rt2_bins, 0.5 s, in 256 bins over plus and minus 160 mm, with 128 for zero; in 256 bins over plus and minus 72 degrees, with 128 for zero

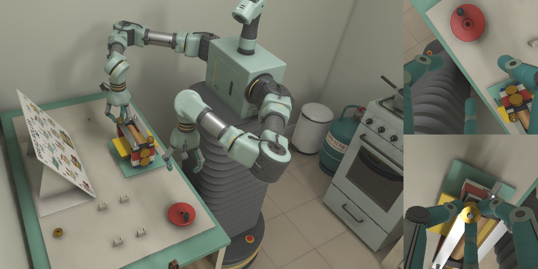R 471 -178 972, -1 -2 -100, -100 8 1, 21, tips 0 -19 146, 16 10 146, -16 9 146. L 401 231 1054, 0 0 -100, 100 -1 0, 78, tips 0 47 146, 40 -24 147, -41 -23 147. Base. Camera 828 930 1847, -44 -64 -63, -86 50 9

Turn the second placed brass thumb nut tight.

0 128 128 128 129 127 25 243 128 128 128 128 128 128 128 128 128 128 128 128 128 128 128 114 128 128 128 128 128 128 128 128 128 128 128 128
